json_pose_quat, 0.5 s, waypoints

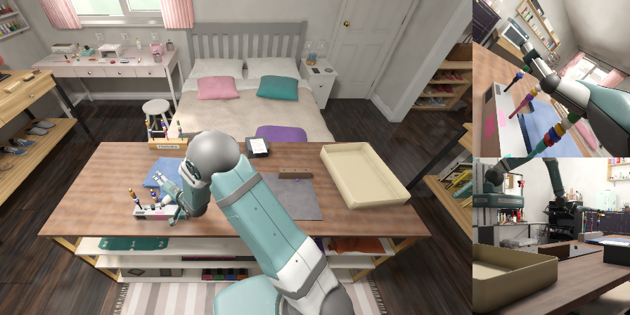R 525 371 948, 38 27 -88, 71 52 47, 90, tips 117 43 38, 27 142 98, 4 153 102. Base. Head -8 47. Camera -7 162 1680, 69 -10 -71, -14 -99 0
{"arm": {"position": [0.525, 0.371, 0.948], "rotation": [0.110, 0.439, 0.865, 0.215], "gripper": 0.090, "thumb": [0.117, 0.043, 0.038], "index": [0.027, 0.142, 0.098], "middle": [0.004, 0.153, 0.102]}, "base": [0.000, 0.000, 0.000], "head": [-0.140, 0.812]}

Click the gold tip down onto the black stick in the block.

{"arm": {"position": [0.522, 0.369, 0.949], "rotation": [0.112, 0.441, 0.864, 0.215], "thumb": [0.118, 0.043, 0.038]}}
